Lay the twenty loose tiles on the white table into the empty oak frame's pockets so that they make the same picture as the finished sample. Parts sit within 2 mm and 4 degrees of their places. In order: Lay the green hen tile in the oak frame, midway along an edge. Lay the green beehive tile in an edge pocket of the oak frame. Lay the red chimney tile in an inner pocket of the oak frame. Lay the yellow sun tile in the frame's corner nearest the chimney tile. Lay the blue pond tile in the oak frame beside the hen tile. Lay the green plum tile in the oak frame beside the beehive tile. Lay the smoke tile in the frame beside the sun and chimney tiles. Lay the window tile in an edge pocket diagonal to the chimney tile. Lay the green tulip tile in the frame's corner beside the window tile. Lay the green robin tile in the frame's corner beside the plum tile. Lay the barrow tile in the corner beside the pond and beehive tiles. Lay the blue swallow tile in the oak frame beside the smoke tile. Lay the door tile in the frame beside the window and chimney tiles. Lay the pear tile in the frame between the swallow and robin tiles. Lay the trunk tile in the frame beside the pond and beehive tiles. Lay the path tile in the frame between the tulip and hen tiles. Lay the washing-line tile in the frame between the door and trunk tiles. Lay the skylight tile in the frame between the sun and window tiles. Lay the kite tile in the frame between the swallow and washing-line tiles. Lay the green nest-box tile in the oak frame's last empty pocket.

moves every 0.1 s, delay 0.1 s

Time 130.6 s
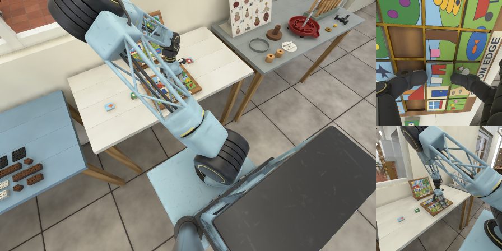C563 R477699415497599486553489416039t500468658i530614666m500530660r470613666e446555344

R499503500503500495500t500501500i500499500
R499503499503500495500i500499500m500499500
R499501499502500497500t500499500i500501500m500500499
R500500500501500498500m500501500
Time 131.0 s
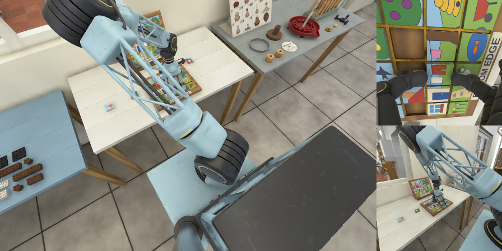C563 R477699415503599489552489415039t500468658i530613666m500531660r470613666e442556341

Rt500498500
Rt500497500i500502498m500503500r500503498
Rt500497500i500505496m500503500r500507495
Rr500509493
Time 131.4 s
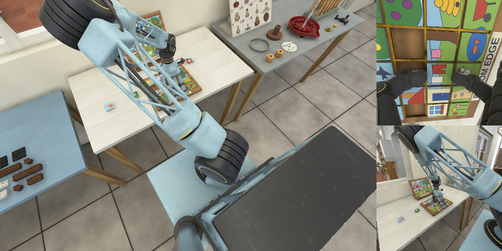C563 R477699415504599490552489415042t500466658i530615666m500532660r470614666e442556340

Rr500507494
R500497499i500505496r500505496
R500493500i500505495
R501490503i500505495
